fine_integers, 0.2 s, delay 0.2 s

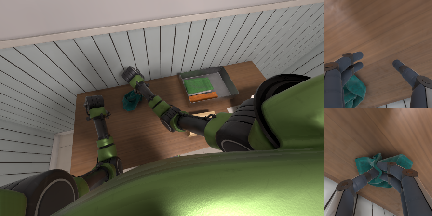R 609 -10 115, -9 10 -99, -73 67 13, 0, tips 0 -6 141, 12 7 144, -12 7 144. L 515 285 96, 0 0 -100, 58 81 0, 59, tips 0 39 146, 12 -38 146, -12 -38 147. Base. Camera 93 -18 859, 41 -13 -90, -31 -95 0
60857,-1041,11487,12535,-28304,-2018,0,0,-557,14136,1152,666,14416,-1151,675,14445,51513,28515,9560,9585,29890,-58,5926,0,3881,14561,1151,-3752,14647,-1152,-3757,14654,0,0,0

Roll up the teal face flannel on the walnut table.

58397,-3521,11123,8256,-29756,-3212,0,0,627,13533,1152,-250,13975,-1152,-374,14004,51499,28531,9564,9584,29888,-57,5959,0,3877,14565,1152,-3739,14652,-1151,-3741,14660,-2,8,2
